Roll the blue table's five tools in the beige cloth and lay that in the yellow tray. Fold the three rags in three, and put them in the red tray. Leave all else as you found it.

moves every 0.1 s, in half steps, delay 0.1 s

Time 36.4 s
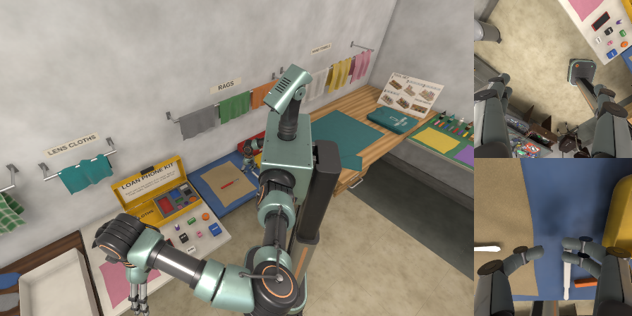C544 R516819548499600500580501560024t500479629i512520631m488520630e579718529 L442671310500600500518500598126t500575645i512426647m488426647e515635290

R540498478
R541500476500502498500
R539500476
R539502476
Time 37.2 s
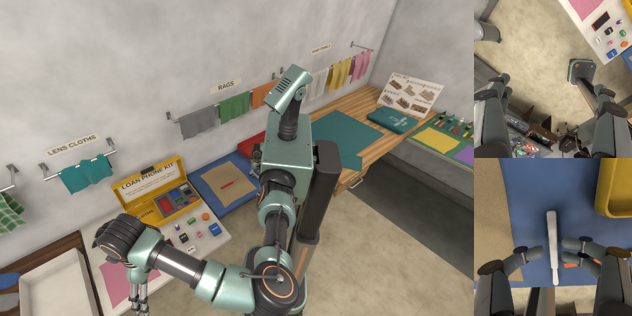C544 R528822541500600500581500559024t500479629i512520631m488520630e588714526 L442671309500600500518500598126t500575645i512426647m488426647e515635290

R500516500
R500508500502500500500
hold
hold
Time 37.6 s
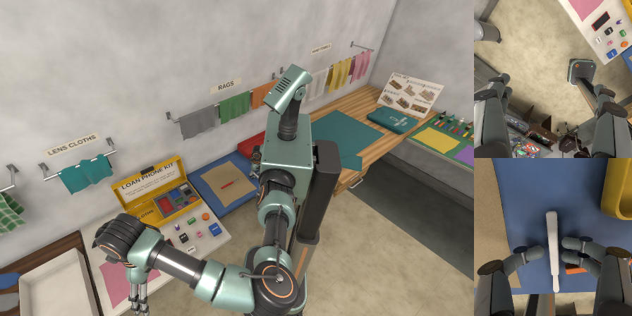C544 R528824541501600500581499559024t500479629i512520631m488520630e588717524 L442671309500600500518500598126t500575645i512426647m488426647e515635290

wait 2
R500500502
R500502502
hold
R502500500
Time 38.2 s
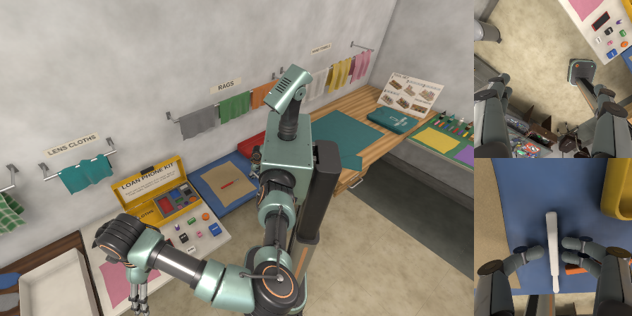C544 R528825541501600500581499559024t500479629i512520631m488520630e587717524 L442671309500600500518500598126t500575645i512426647m488426647e515635290

R502500500
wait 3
Rt500507500i500494499m500495500
hold
Ri500495500m500495500
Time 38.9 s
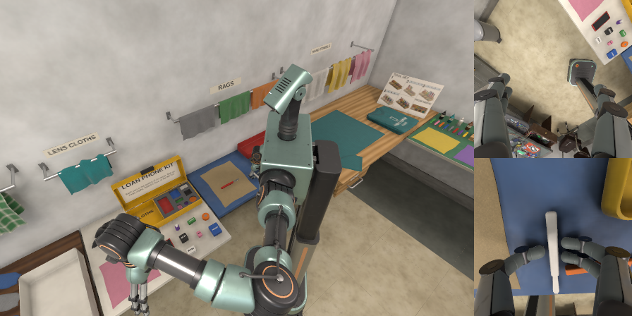C544 R528825541501600500581499559016t500484629i512516630m488516630e587717524 L442671309500600500518500598126t500575645i512426647m488426647e515635290

Rt500503500i500495500m500495500
Rt500502500i500495500m500495500
Rt500498500i500495500m500495500
Rt500500499i500500499m500500499
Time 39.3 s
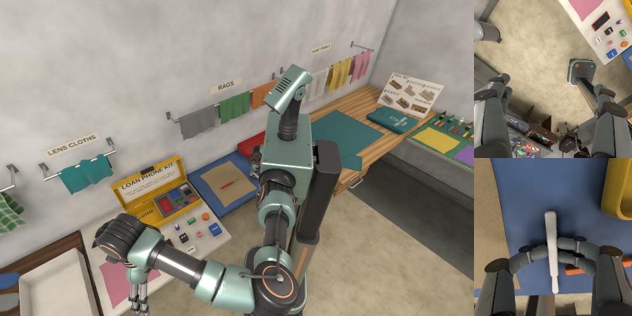C544 R528825541501600500581499559010t500485630i512512631m488512631e587717524 L442671309500600500518500598126t500575645i512426647m488426647e515635290

R502502500t500502498i500499499m500499499
Ri500500499m500500499
Rt500504498i500498499m500498499
hold
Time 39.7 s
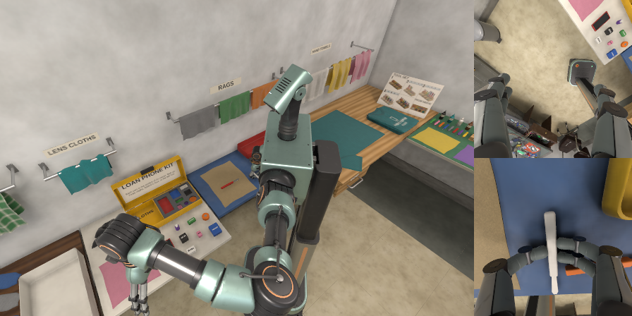C544 R528825541501600500581499559010t500485629i512512630m488512630e587717524 L442671309500600500518500598126t500575645i512426647m488426647e515635290

R500502502t500503499
hold
hold
hold
hold
